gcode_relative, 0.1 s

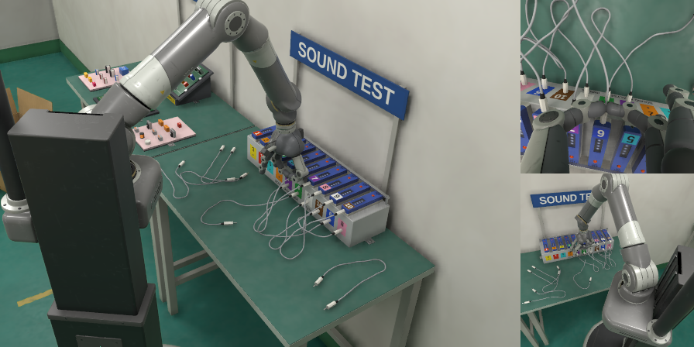R 461 -420 916, -1 -11 -99, 71 70 -8, 0, tips 0 -14 158, 30 101 173, 0 7 160, -30 100 174. Base. Camera -973 -443 1912, 82 7 -57, 9 -100 1

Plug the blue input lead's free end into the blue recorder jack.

G91 G1 X0.0 Y0.0 Z0.0 A0.0 B0.0 C0.0 S0.4
M100 (thumb) 0.0 -2.0 0.5
M100 (middle) 0.0 2.0 0.5
